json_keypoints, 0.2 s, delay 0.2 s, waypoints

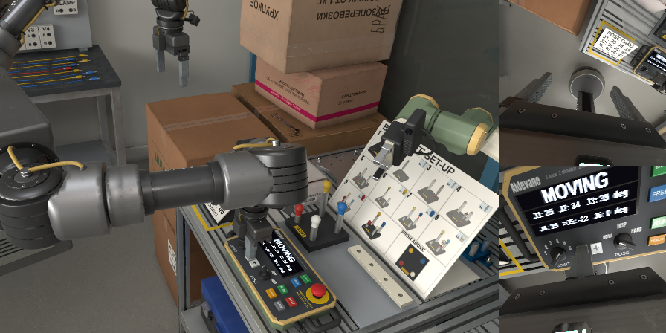R 535 -215 50, 0 0 -100, -20 -98 0, 0. L 551 189 377, 0 0 -100, 0 -100 0, 110. Base. Camera -45 -889 862, 54 65 -53, 79 -61 6
{"right": {"points": [534.2, -214.4, 170.4, 536.6, -204.8, 50.4, 532.6, -224.4, 50.4]}, "left": {"points": [550.5, 189.0, 496.7, 550.5, 124.0, 376.7, 550.5, 254.0, 376.7]}, "base": [0.0, 0.0, 0.000]}

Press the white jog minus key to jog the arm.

{"right": {"points": [534.5, -214.5, 167.4, 536.8, -204.7, 47.4, 532.7, -224.5, 47.4]}, "left": {"points": [551.3, 188.9, 496.5, 551.2, 123.9, 376.5, 551.3, 253.9, 376.4]}, "base": [-0.9, 0.0, 0.000]}
